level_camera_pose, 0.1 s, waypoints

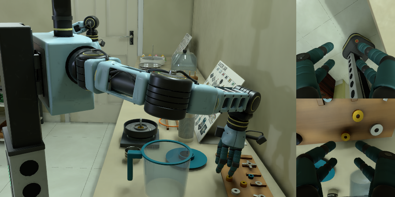R 246 464 785, -15 99 3, -18 0 -98, 34, tips 19 -25 131, 19 25 131, -19 25 131, -19 -25 131. L -270 306 1441, 0 100 0, 85 0 -53, 42, tips 18 29 131, 19 -29 131, -19 -29 131, -19 29 131. Base. Camera 521, 1 31 95, 100 -2 0
R561616446485599503482500402034t500500500i500500500m500500500r500500500 L432576610500600500585500447042t500500500i500500500m500500500r500500500 B500500500

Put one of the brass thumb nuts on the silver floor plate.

R562622446486599503481500402033t500501500 L433576610500600498585499447043m500499500r500501500 B501500500
